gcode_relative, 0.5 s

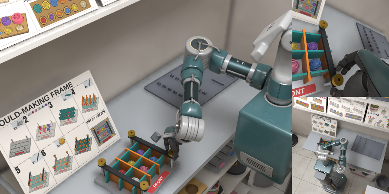R 319 132 95, -1 0 -100, 83 -55 -1, 37, tips 16 20 124, 24 73 125, 6 73 125, -10 42 60, -22 40 55. Base. Camera -220 868 1034, 53 -59 -61, -75 -66 -1

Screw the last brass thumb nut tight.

G91 G1 X0.0 Y-2.3 Z0.3 A0.0 B-0.1 C61.8 S38.9
M100 (middle) -0.1 0.9 0.0
M100 (ring) 0.2 -2.5 5.6
M100 (little) 0.8 -1.2 5.0
